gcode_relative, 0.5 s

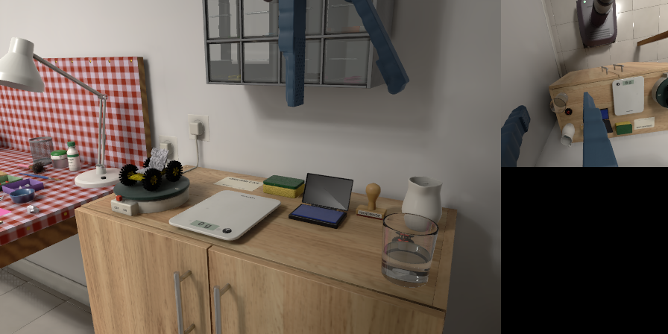R 511 -238 290, 0 0 -100, 0 100 0, 116. Camera 38 -436 343, 83 49 -29, 50 -86 -2

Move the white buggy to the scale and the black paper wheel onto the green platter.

G91 G1 X8.8 Y27.3 Z-7.5 A0.3 B-2.7 C0.0 S111.0
